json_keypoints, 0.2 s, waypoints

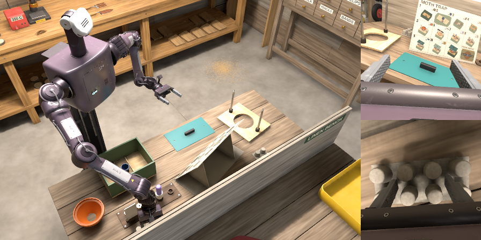R 625 -295 747, 25 -19 -95, -61 -80 0, 85. L 278 436 864, 98 -18 -7, -16 -97 15, 110. Base. Camera 1095 -784 2231, -36 58 -73, 85 53 -1
{"right": {"points": [595.3, -272.1, 861.5, 656.7, -253.1, 747.4, 593.1, -336.5, 747.4]}, "left": {"points": [160.0, 457.3, 872.9, 267.1, 372.7, 874.3, 288.5, 499.3, 854.3]}, "base": [0.0, 0.0, 0.000]}

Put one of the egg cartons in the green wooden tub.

{"right": {"points": [595.8, -271.9, 858.8, 657.1, -253.0, 744.6, 593.5, -336.3, 744.8]}, "left": {"points": [160.0, 457.4, 872.7, 267.1, 372.7, 874.1, 288.5, 499.4, 854.3]}, "base": [0.1, 0.1, 0.000]}
